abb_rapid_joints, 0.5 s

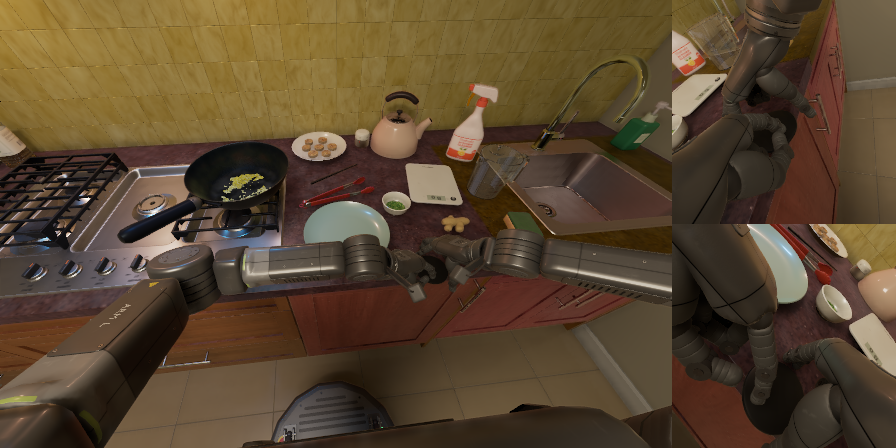R joints 83 81 -112 125 43 -38 47, 371 -303 15, 0 -1 -100, 94 34 0, 96, tips 15 -12 123, 24 106 124, 6 107 125, -10 40 66, -21 39 59. L joints 61 3 -88 97 44 -52 47, 319 -219 24, -16 -22 -96, -56 82 -9, 0, tips 33 -78 95, 29 -110 121, 6 -40 64, -10 -38 59, -22 -38 54. Torso joints 379. Base. Head -6 48. Camera 70 -11 559, 66 -7 -75, -10 -99 0
T_ROB_R: MoveAbsJ [83.0,80.8,-111.9,125.4,42.7,-38.1,46.8], vmax, fine, tool0;
T_ROB_R: g_MoveTo 96.0;
T_ROB_R: Set_thumb [14.6,-12.3,122.8];
T_ROB_R: Set_index [24.2,106.3,124.1];
T_ROB_R: Set_middle [6.2,106.9,125.2];
T_ROB_R: Set_ring [-9.6,40.2,66.1];
T_ROB_R: Set_little [-21.4,39.5,59.4];
T_ROB_L: MoveAbsJ [61.4,3.3,-88.4,96.8,44.0,-51.6,46.9], vmax, fine, tool0;
T_ROB_L: g_MoveTo 0.0;
T_ROB_L: Set_thumb [33.0,-77.7,94.6];
T_ROB_L: Set_index [29.0,-109.9,121.2];
T_ROB_L: Set_middle [5.6,-40.1,63.6];
T_ROB_L: Set_ring [-9.9,-37.8,58.9];
T_ROB_L: Set_little [-22.3,-37.5,54.4];
Set_torso [378.5];
Set_base [0.0,0.0,0.0];
Set_head [-5.9,48.0];

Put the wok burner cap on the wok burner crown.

T_ROB_R: MoveAbsJ [75.7,81.9,-110.3,127.3,18.1,-33.7,63.9], vmax, fine, tool0;
T_ROB_R: Set_thumb [14.6,-12.4,122.7];
T_ROB_R: Set_index [24.1,106.2,124.2];
T_ROB_R: Set_middle [6.3,105.9,125.2];
T_ROB_R: Set_ring [-9.7,40.1,65.6];
T_ROB_R: Set_little [-21.2,39.5,59.5];
T_ROB_L: MoveAbsJ [60.0,2.5,-89.2,94.3,43.1,-50.0,46.1], vmax, fine, tool0;
T_ROB_L: Set_thumb [32.7,-78.5,95.1];
T_ROB_L: Set_index [29.0,-109.4,121.7];
T_ROB_L: Set_ring [-10.1,-37.1,59.1];
T_ROB_L: Set_little [-22.0,-36.9,54.2];
Set_base [0.0,0.2,0.0];
